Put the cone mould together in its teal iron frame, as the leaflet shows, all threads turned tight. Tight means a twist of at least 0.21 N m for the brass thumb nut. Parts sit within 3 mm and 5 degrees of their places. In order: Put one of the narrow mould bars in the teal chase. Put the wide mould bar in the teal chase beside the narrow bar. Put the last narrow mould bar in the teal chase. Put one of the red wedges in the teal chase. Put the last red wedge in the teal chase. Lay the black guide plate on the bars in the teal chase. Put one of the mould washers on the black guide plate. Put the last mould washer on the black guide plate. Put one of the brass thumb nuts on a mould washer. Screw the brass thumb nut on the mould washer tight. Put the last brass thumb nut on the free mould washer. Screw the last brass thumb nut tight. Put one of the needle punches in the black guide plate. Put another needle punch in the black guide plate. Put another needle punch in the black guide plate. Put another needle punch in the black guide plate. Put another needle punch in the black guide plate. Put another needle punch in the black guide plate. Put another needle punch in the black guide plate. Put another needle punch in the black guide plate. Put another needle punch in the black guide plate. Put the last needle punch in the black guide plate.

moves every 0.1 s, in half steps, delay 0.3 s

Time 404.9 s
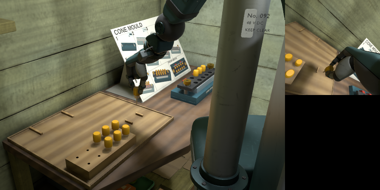C526 R498590453500600499437501577008t515530624i516562625m507544563e557472389

R576494594502524500500
R576494594502522500500
R578494595500522498500
R578494595500520498500
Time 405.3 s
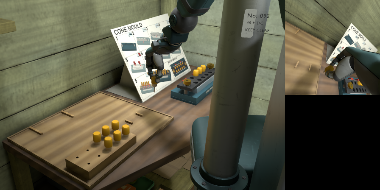C526 R512589472500600499452501588008t515530624i516562625m507545563e560473395

R577494592502520500500
R577492592502520500500
R577492592502518500500
R575496592502516499500
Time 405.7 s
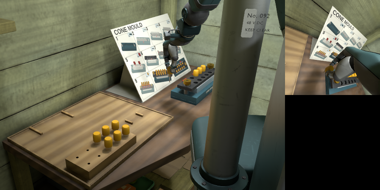C526 R527588491500600499466501594008t515530624i516562625m507545563e563476404

R572500587500516500500
R557516569500512500500
R542534549502508500500
R525544526
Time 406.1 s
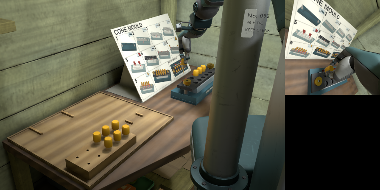C526 R542586510500600499479501598008t515530624i516562625m507545563e566482413

R510542509
R504526501
hold
hold
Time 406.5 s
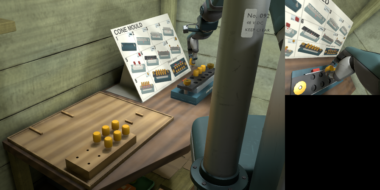C526 R550592521500600499486501599008t515530624i516562625m507545563e568488422

R500498500500500500500
R500500500
R500504500
R502518499
R503534497
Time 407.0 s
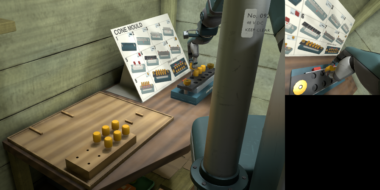C526 R551596521500600500486500599008t515530624i516562625m507545563e568490424

R502540499
R502534499
R502526500502500500500
R500522500
